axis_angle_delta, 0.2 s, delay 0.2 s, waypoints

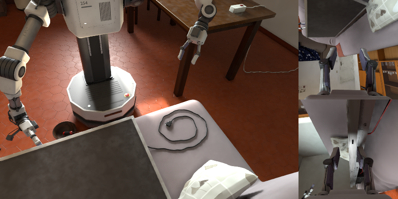R 544 -471 496, 93 33 -15, -16 0 -99, 40. L 664 253 926, 44 -60 -66, 85 51 10, 53. Camera 1263 -254 1465, -59 33 -73, 43 90 7

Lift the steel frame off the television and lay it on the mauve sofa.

right position: 0.2 0.0 1.0; rotation: 0.54 0.66 -0.52 0.5
left position: 0.0 0.0 0.0; rotation: -0.69 -0.16 -0.70 0.2
